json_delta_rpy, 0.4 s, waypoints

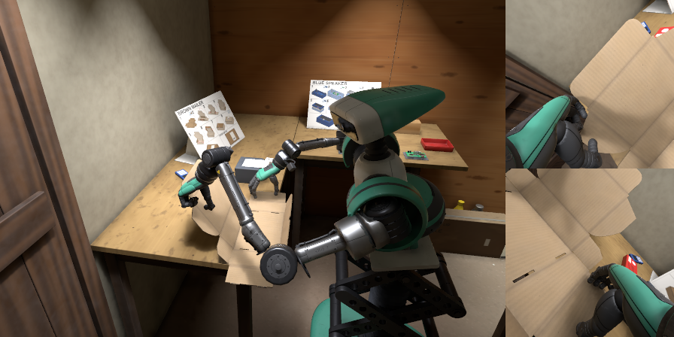R 466 -214 816, 2 0 -100, 95 30 1, 73, tips 9 0 123, 22 87 125, 4 89 125, -12 91 122, -28 93 108. L 615 141 962, -10 2 -99, -98 20 10, 25, tips 16 -19 106, 16 -74 106, 6 -44 74, -10 -40 66, -22 -39 60. Base. Camera 262 979 1572, 18 -87 -46, -98 -20 -1

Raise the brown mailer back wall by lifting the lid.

{"right": {"position": {"x": -1.2, "y": -0.6, "z": -13.7}, "rotation": {"roll": 0.1, "pitch": 0.6, "yaw": -0.4}, "grip": 0.73, "thumb": {"thumb_x": 5.8, "thumb_y": 4.3, "thumb_z": 1.1}, "index": {"index_x": -0.5, "index_y": 2.3, "index_z": 0.0}, "middle": {"middle_x": -0.5, "middle_y": 0.4, "middle_z": 0.0}, "ring": {"ring_x": 0.0, "ring_y": 0.2, "ring_z": 0.0}, "little": {"little_x": 0.0, "little_y": 0.1, "little_z": 0.0}}, "left": {"position": {"x": -94.2, "y": 11.4, "z": 20.0}, "rotation": {"roll": 0.6, "pitch": 1.4, "yaw": -18.6}, "grip": 0.24, "index": {"index_x": 0.5, "index_y": 4.8, "index_z": 0.0}, "middle": {"middle_x": 0.0, "middle_y": -0.1, "middle_z": 0.1}, "ring": {"ring_x": -0.9, "ring_y": 0.0, "ring_z": 0.0}, "little": {"little_x": 0.4, "little_y": 0.5, "little_z": -0.5}}, "base": {"forward": -0.2, "left": 0.0, "turn_left": 0.0}}
